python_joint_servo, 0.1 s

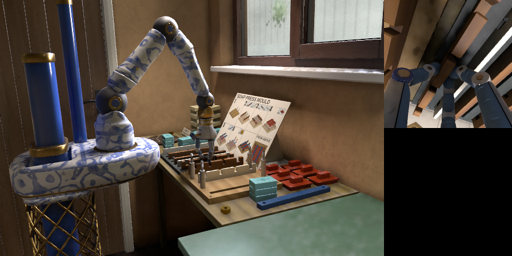R joints -7 36 0 121 1 23 -84, 445 47 30, 0 0 -100, -1 100 0, 7, tips 0 -21 146, 6 4 145, -5 4 146. Torso joints 542. Base. Camera -78 -1224 468, 33 92 -21, 94 -35 -4
arm.servo_j([-0.128, 0.631, -0.007, 2.109, 0.009, 0.401, -1.467])
arm.gripper.move(0.007)
arm.move_thumb(0.000, -0.021, 0.146)
arm.move_index(0.006, 0.004, 0.145)
arm.move_middle(-0.005, 0.004, 0.146)
torso.move(0.542)
base.move(0.000, 0.000, 0.000)

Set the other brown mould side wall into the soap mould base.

arm.servo_j([-0.129, 0.625, -0.007, 2.110, 0.009, 0.407, -1.467])
arm.gripper.move(0.006)
arm.move_thumb(0.000, -0.003, 0.138)
arm.move_index(-0.013, -0.008, 0.131)
arm.move_middle(0.012, -0.009, 0.132)
